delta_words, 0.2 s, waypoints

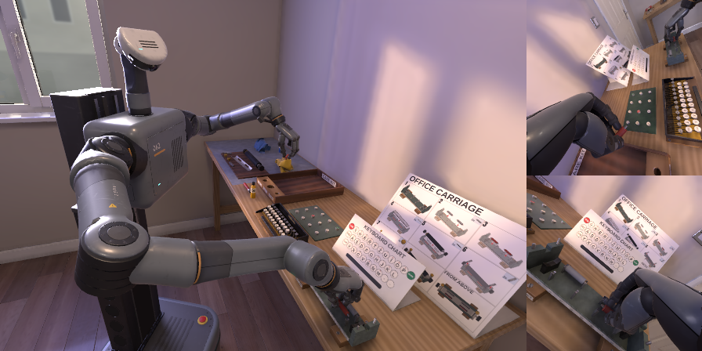R 222 559 494, 14 99 5, 90 -14 42, 6, tips 17 33 124, 24 57 125, 6 55 124, -13 41 60. L 122 390 1098, 0 100 0, -87 0 49, 7, tips 17 -34 124, 25 -60 124, 6 -56 125, -13 -41 60. Base. Camera 630, 2 41 91, 100 -5 0

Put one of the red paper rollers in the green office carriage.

R left 1 down 6 ccw 1 close 6t501508498i500497499m500496498r500500500 L right 0 close 7t500496499i500501500m500504498r500500500 B500500500
